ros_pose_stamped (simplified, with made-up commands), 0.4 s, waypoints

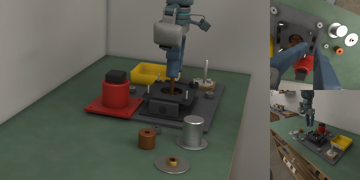R 541 178 144, -1 4 -100, -29 96 4, 24. Camera 40 1086 488, 53 -77 -36, -82 -58 4
pose: {position: {x: 0.5415, y: 0.1776, z: 0.1445}, orientation: {x: 0.147, y: -0.989, z: -0.018, w: 0.004}}
gripper: {position: 0.0237}

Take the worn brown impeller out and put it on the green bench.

pose: {position: {x: 0.5791, y: 0.1144, z: 0.1555}, orientation: {x: 0.147, y: -0.989, z: -0.004, w: 0.000}}
